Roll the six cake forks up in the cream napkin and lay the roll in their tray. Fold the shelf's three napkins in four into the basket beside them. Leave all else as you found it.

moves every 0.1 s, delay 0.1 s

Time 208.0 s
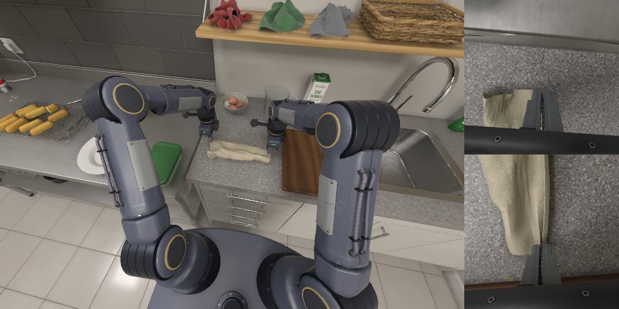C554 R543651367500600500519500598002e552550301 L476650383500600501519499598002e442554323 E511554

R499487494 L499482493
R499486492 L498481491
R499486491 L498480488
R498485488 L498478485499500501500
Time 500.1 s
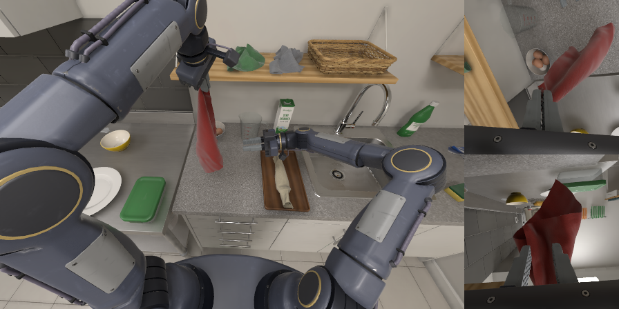C548 R512620373402521505495500400027e602574307 L482559371503585553457549424002e452531270 E503548

hold
hold
hold
hold
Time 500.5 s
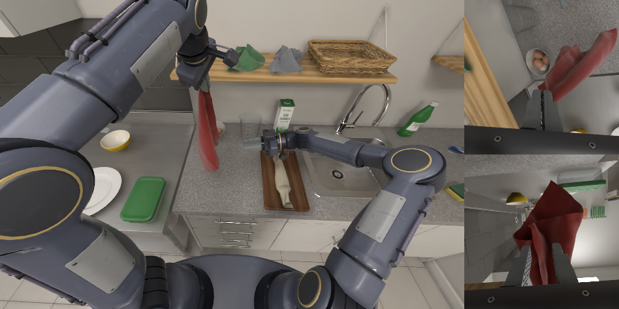C548 R512620373402521505495500400027e602574307 L482559371503585553457549424002e452531270 E503548

hold
hold
hold
hold
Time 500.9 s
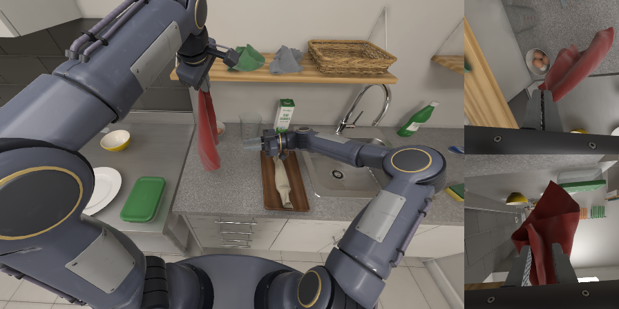C548 R512620373402521505495500400027e602574307 L482559371503585553457549424002e452531270 E503548

hold
hold
hold
hold
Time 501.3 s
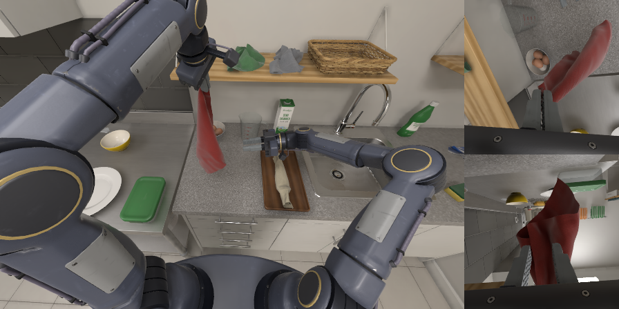C548 R512620373402521505495500400027e602574307 L482559371503585553457549424002e452531270 E503548

hold
hold
hold
hold
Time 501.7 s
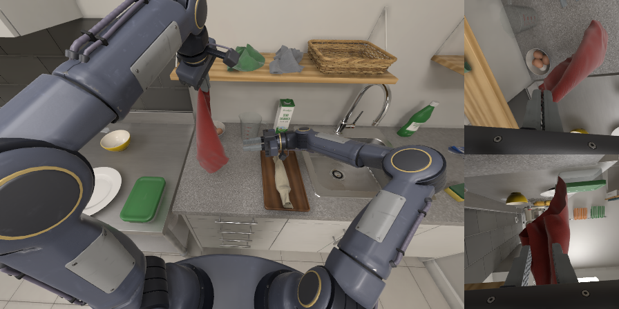C548 R512620373402521505495500400027e602574307 L482559371503585553457549424002e452531270 E503548

hold
hold
hold
hold
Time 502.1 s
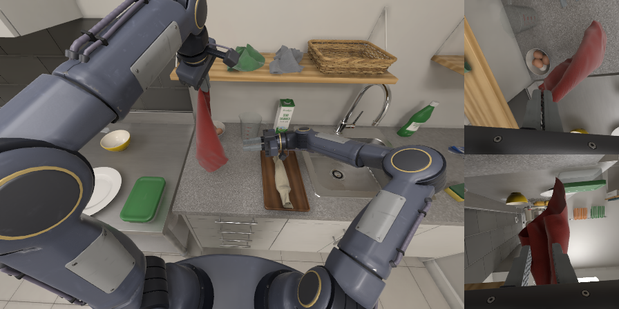C548 R512620373402521505495500400027e602574307 L482559371503585553457549424002e452531270 E503548

hold
hold
hold
hold
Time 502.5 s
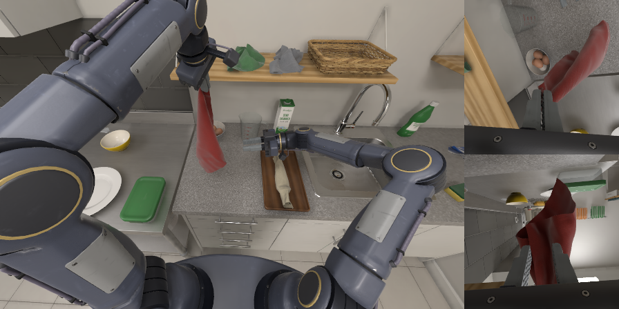C548 R512620373402521505495500400027e602574307 L482559371503585553457549424002e452531270 E503548

hold
hold
hold
hold
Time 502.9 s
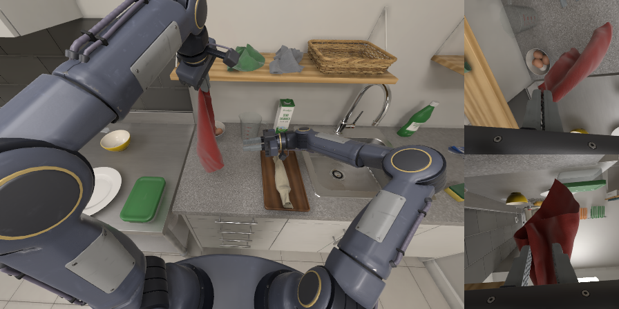C548 R512620373402521505495500400027e602574307 L482559371503585553457549424002e452531270 E503548

hold
hold
hold
hold
R488502506500498502500
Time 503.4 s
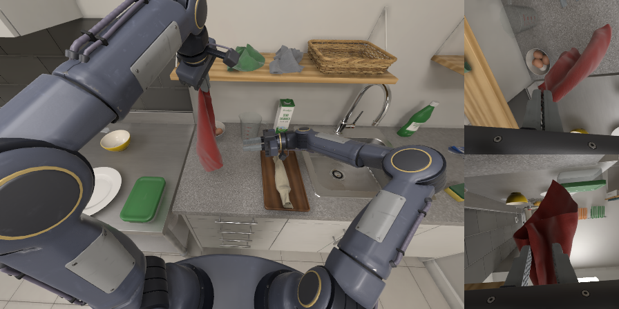C548 R512620373402521505495500400027e602574307 L482559371503585553457549424002e452531270 E503548

R476505512500496504500
R471507515500495505500
R474506513500495505503 L499500499
R475505511500495505500
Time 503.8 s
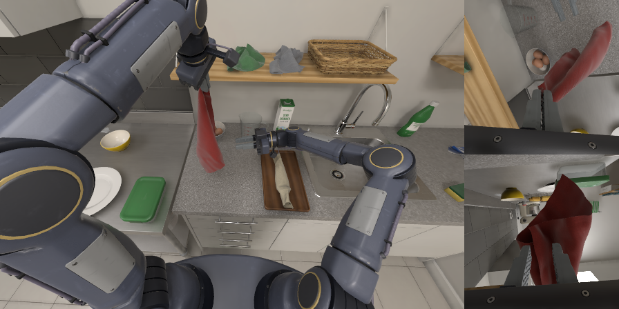C548 R503622378401515499501500400027e597581314 L482559371503585553457549424002e452531270 E503548

R477504508500496504500
R478503506500496504500
R479502504500496504500
R482501502500498503500
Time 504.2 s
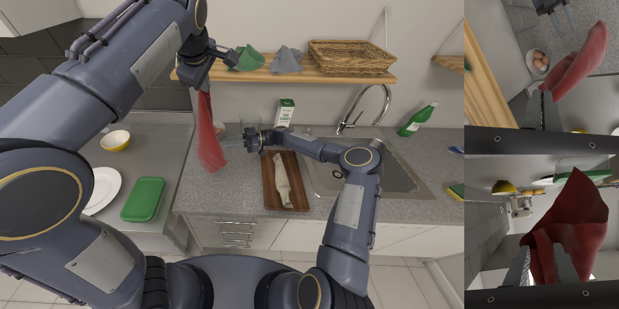C548 R494624382401509492508500400030e589590322 L482559371503585553457549424002e452531270 E503548

R482500501
R483500500 L500499498
R483500499
R485500499
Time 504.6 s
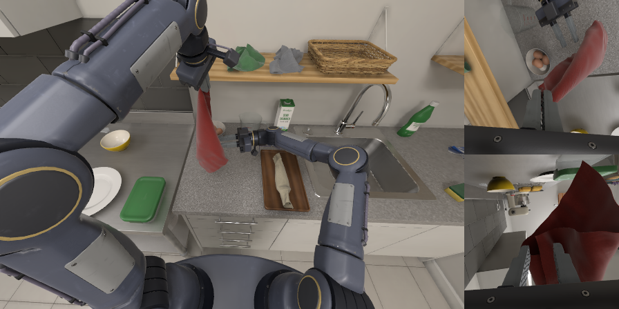C548 R486625382401507491509500400030e584593326 L482559371503585553457549424002e452531270 E503548

R487500497
R487500495
R489500494
R493500495
